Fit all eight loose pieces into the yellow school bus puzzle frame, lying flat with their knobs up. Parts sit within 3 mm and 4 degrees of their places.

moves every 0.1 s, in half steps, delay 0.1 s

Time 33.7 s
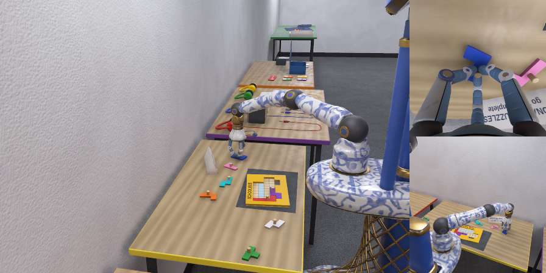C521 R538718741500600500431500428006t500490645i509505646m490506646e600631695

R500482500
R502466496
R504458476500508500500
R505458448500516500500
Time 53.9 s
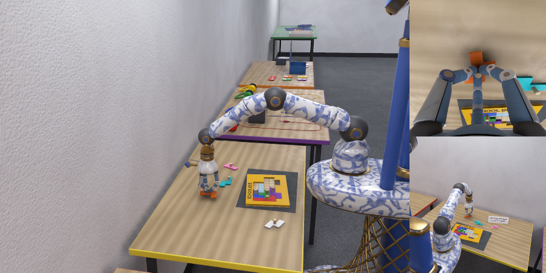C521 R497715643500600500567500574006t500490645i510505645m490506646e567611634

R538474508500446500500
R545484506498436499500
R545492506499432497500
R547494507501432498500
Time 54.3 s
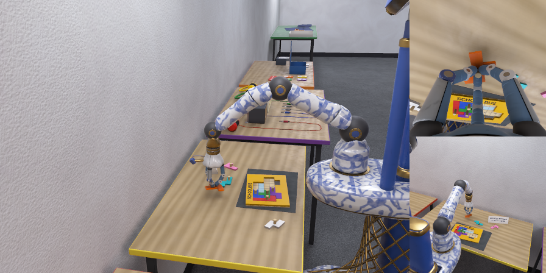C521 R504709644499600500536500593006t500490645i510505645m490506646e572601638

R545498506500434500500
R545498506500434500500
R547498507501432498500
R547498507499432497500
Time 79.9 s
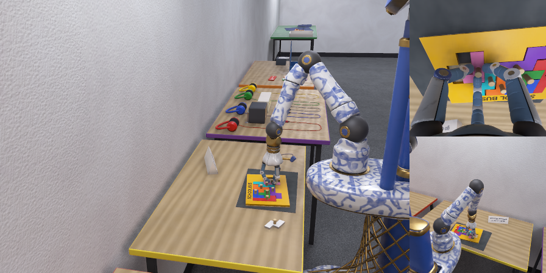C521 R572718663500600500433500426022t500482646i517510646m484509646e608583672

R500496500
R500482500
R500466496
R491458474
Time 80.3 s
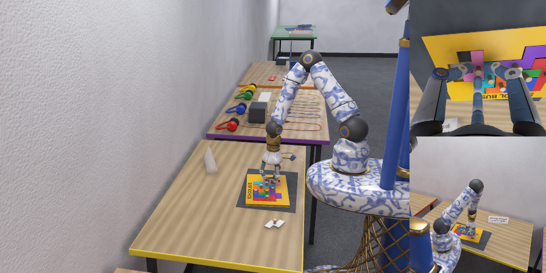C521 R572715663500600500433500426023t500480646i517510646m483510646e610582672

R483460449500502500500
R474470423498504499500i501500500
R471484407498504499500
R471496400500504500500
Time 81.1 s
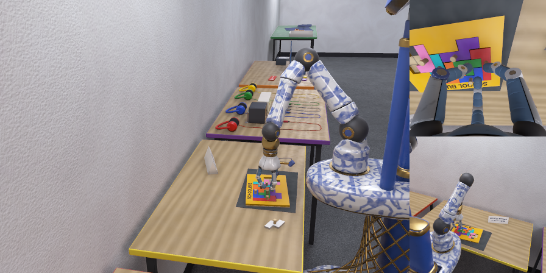C521 R563708629500600501430501429024t500480646i518510646m483510646e601577655

R488500392497504501500
R494500393498504499500
R498500394500504500500e467510444
R500498400500504500500
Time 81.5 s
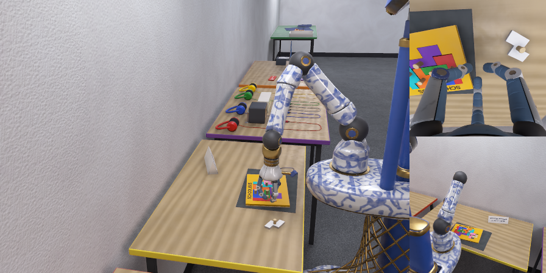C521 R560708606500600500428500431024t500480646i518510646m483510646e592579642

R502498405498504499500
R504500421498504499500
R505500439
R505500459
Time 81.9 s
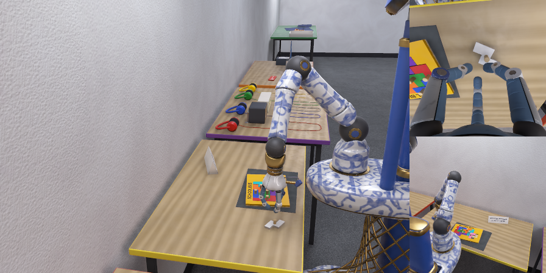C521 R561708587501600500425501433024t500480646i518510646m483510646e587581631

R503500477
R501500492
hold
hold
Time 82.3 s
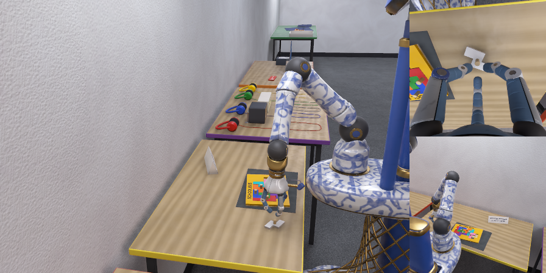C521 R561708583500600500426500433024t500480646i518510646m483510646e586582627

hold
R501518503500502500500
R501536503
R499542502
R499540502t500502500i498499500m502499500
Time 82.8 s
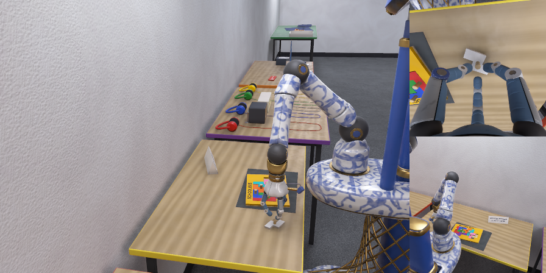C521 R561713583501600500425500434024t500480646i518510646m483510646e584584625

R499528502t500504500i496498500m504498500
R500518500t500504500
Rt500504500i496498500m504498500
Rt500504500i496498500m504497500
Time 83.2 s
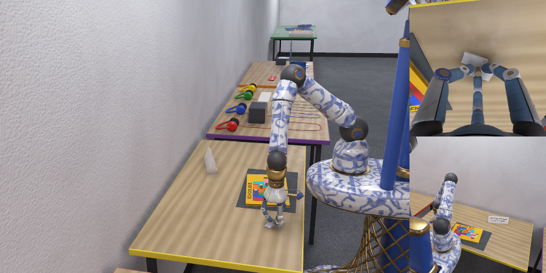C521 R561718583501600500425500434017t500484646i515508646m486508646e580587623

Rt500504500i496498500m504497500
Rt500504500i496498500m504497500
Rt500501500i499500500m501499500
Rt500505497i492496495m508496495
Rt500511494i486491491m515492490
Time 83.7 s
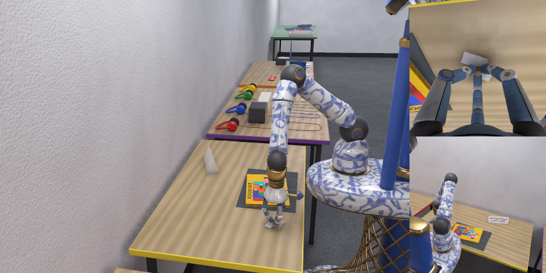C521 R561718583500600500425500434010t500487647i512507647m489506647e580587623

Rt500514492i482489488m519490487
Rm517491489
hold
hold
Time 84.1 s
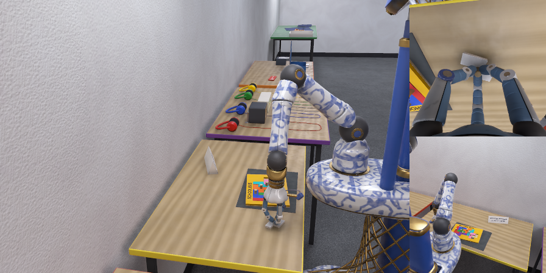C521 R561718583500600500425500434006t500489645i510506645m491505645e580587622

R500482500
R500466504500502500500
R499456523500508500500
R496456549500516500500
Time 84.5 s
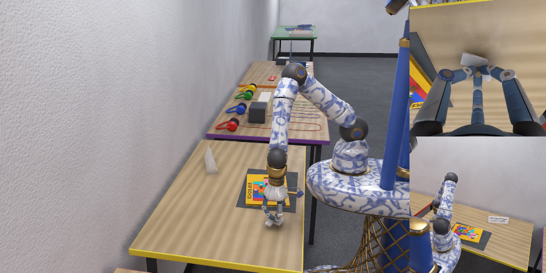C521 R561715583500600500425500434006t500489645i510506645m491505645e582585624

R495468576500526500500e535470554
R497484597500532500500e534478558
R499494604500534500500
R501498603500534500500
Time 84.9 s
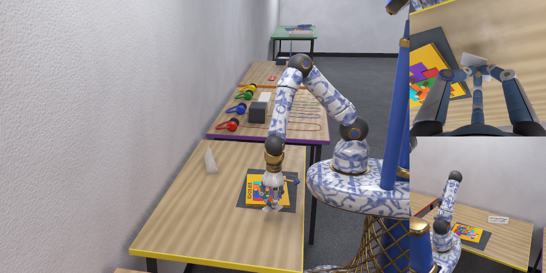C521 R560708598500600500414500448006t500489645i510506645m491505645e590579635

R505500605500536500500
R509500606501536498500
R511500605503534499500
R512500603502534501500
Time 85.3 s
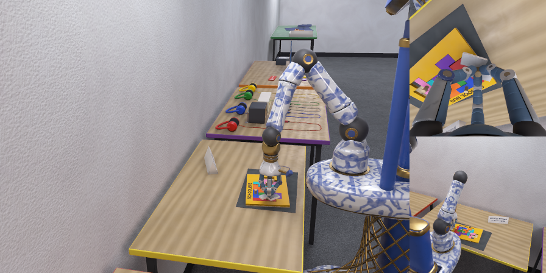C521 R562708623500600499403500475006t500489645i510506645m491505645e598576647

R515500602500534500500
R520500605501536498500e534498547
R523498604503536499500e536498544
R524498600502534501500
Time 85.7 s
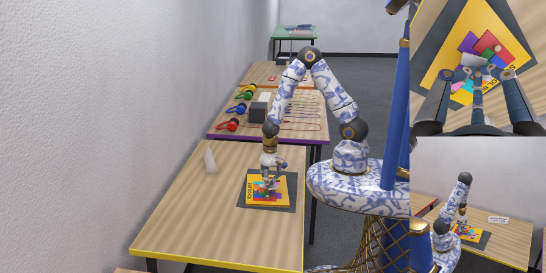C521 R565708642500600499400500498006t500489645i510506645m491505645e604575654

R526500596502532501500m515491490
R527500590500532500500
R524500576501526498500
R520500559503520499500
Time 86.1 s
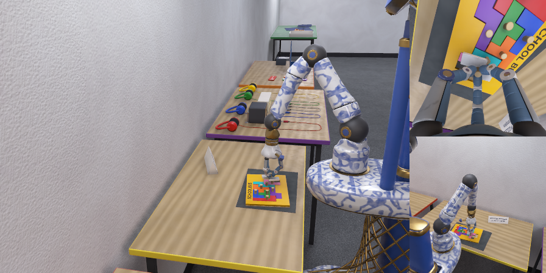C521 R571708665500600499403500525006t500489645i510506645m491505645e612575664

R512500538502514501500
R506498522500508500500
R503498508
hold
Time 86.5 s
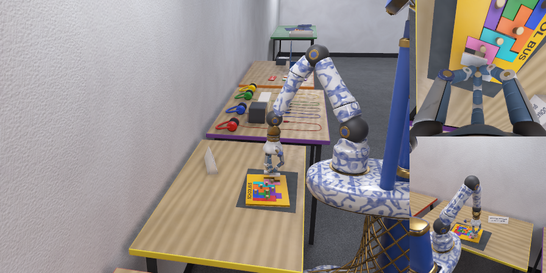C521 R573708672500600499406500533006t500489645i510506645m491505645e614576666

R500500500502500501500
R500500500
hold
R500502500
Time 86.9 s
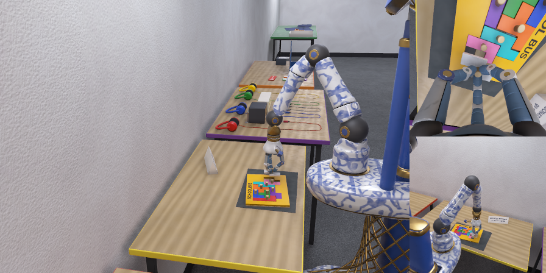C521 R573708672500600500406500533006t500489645i510506645m491505645e614576665

R501514498500500509500
R502528496499500517500
R502528496501500513500
R501524498
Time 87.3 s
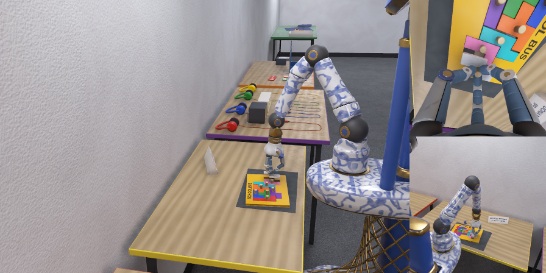C521 R573711672494600500406494533006t500489645i510506645m491505645e614576666

R501518498
R500514500
R502508501
R504504500
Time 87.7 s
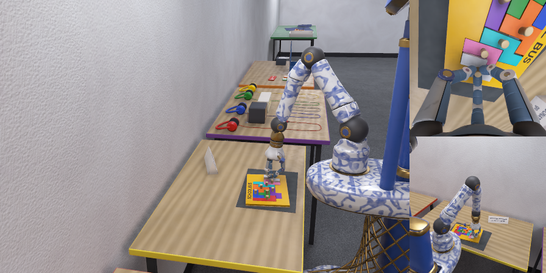C521 R573716672491600500406492533006t500489645i510506645m491505645e609578666

R502502501498500490500
R496504500497500481500
R494504499497500486500
R497504501
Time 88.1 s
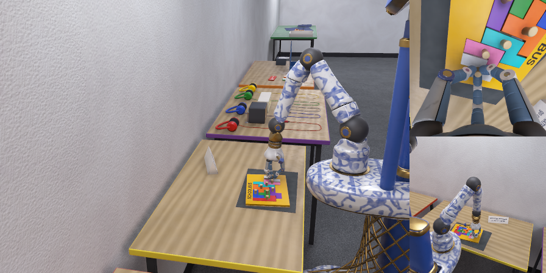C521 R573716672498600499406498533006t500489645i510506645m491505645e608580668

R499504502
R499506502
R498504499
hold
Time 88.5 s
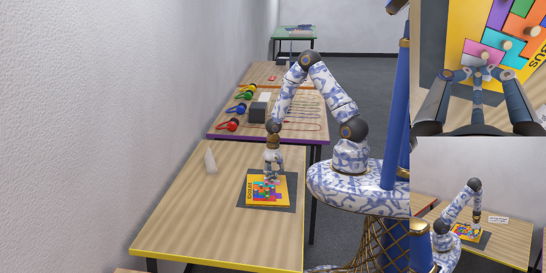C521 R573718672500600499406501533006t500489645i510506645m491505645e607581669

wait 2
Rt500507497i492495495m508496496
Rt500501500i499500500m501500500
Rt500499500i501500500m499500500
Rt500498500i501501500m499501500
Rt500498499i502501499m498501499
Rt500497499m498501499
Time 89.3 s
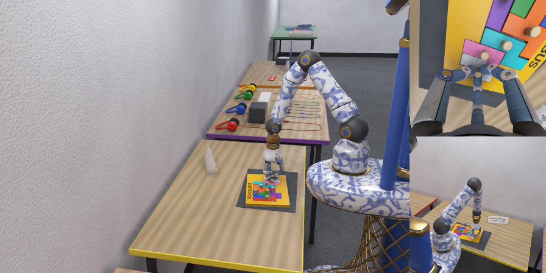C521 R573718672500600499406501533010t500486646i512507646m489506646e607581669

Rt500494500i505503500m494504500
Rt500495501i504503501
Rt500496501i504502501m495503501
Rt500498501i502501501
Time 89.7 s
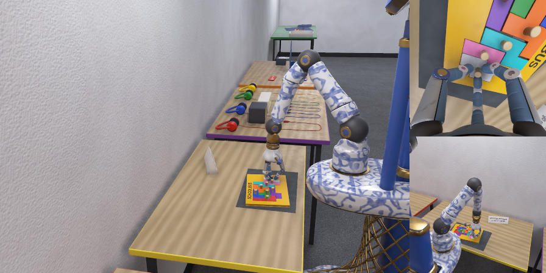C521 R573718672500600499406501533021t500481646i516509646m484509645e607581669

R502490501m499501501
R502470501
R500448500
R498426499
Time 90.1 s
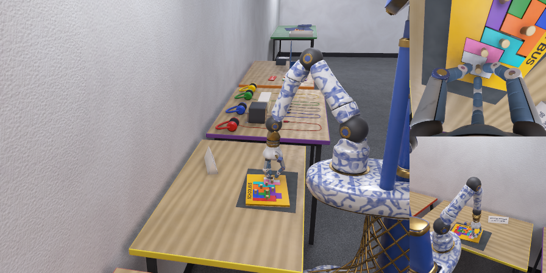C521 R573713672500600499406500533024t500480647i517510646m483510646e609580668

R500420500
R500426500e552466477
R500444500
R500464500
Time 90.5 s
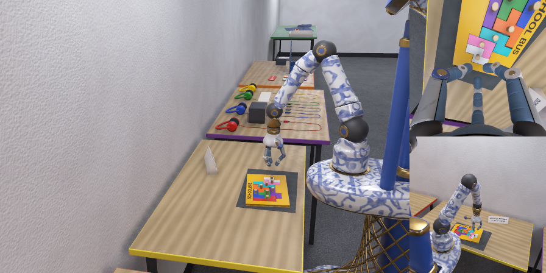C521 R573698672500600499406500533024t500480647i517510646m483510647e620571662

R500480500
hold
hold
hold
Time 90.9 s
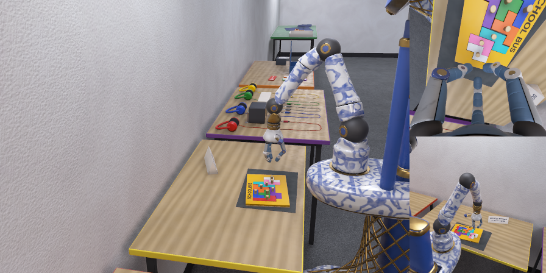C521 R573694672500600499406501533024t500480647i517510646m483510647e624569660

hold
hold
hold
hold
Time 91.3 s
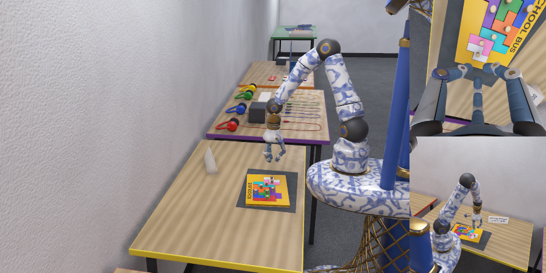C521 R573694672500600499406501533024t500480647i517510646m483510647e623569660

hold
hold
hold
hold
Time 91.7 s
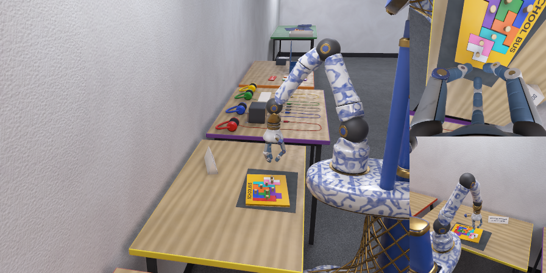C521 R573694672500600499406501533024t500480647i517510646m483510647e623569660

done
